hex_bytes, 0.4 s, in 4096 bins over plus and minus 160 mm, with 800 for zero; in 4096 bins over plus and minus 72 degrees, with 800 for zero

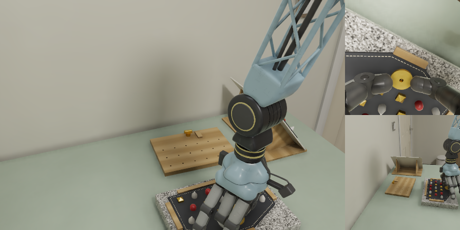R 145 587 521, -4 100 -4, -69 -6 -72, 23, tips 0 -26 158, 30 111 167, 0 21 160, -30 110 168. Camera 640, 0 52 86, 100 0 0

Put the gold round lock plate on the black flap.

80380281E800800800F1B800800800800800800800800800800800800
